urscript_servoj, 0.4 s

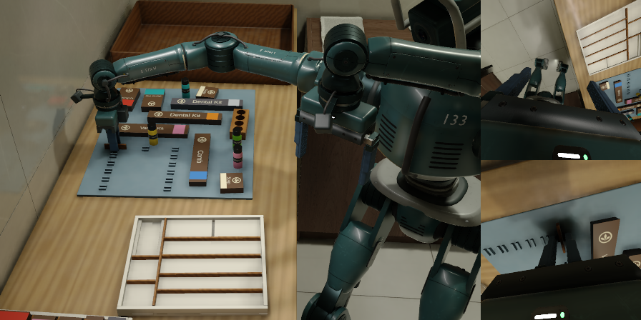R joints 73 86 -78 51 -88 86 19, 324 -726 29, -1 0 -100, -81 -58 1, 19. L joints 140 -1 -109 64 -38 98 -120, 414 -44 348, 0 0 -100, 0 -100 0, 110. Torso joints 374. Base. Camera 1110 297 956, -62 -48 -62, -61 80 0
servoj([1.2744, 1.4953, -1.3622, 0.8851, -1.5393, 1.4946, 0.3384]) # right
rq_move(212) # right
servoj([2.4389, -0.0166, -1.9064, 1.1187, -0.6576, 1.7019, -2.0966]) # left
rq_move(0) # left
set_torso([0.374])
set_base([0.000, 0.000, 0.0000])

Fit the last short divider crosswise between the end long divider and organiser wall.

rq_move(252) # right
